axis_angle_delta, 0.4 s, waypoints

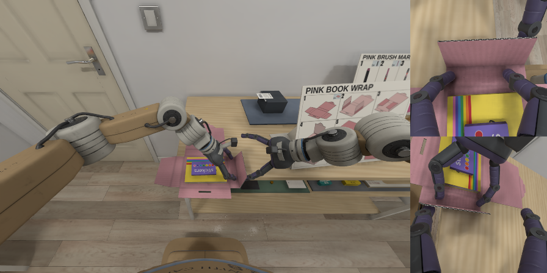R 394 -145 77, 37 64 -67, 88 -1 48, 126, tips 0 -75 146, 0 74 147. L 388 -103 17, 0 -60 -80, -100 1 -1, 72, tips 0 45 146, 0 -44 146. Base. Head 0 46. Camera 112 -3 468, 69 0 -72, 0 -100 0

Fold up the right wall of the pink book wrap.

right position: 0.1 0.0 -0.2; rotation: 0.13 0.00 -0.99 0.2; thumb: 0.0 0.2 0.1
left position: -0.1 0.3 -0.7; rotation: 0.95 0.30 0.05 0.8; gripper: 7.3; thumb: 0.0 0.1 0.0; index: 0.0 -0.1 0.1
base: 0.0 0.0 0.0
head: 0.2 0.0
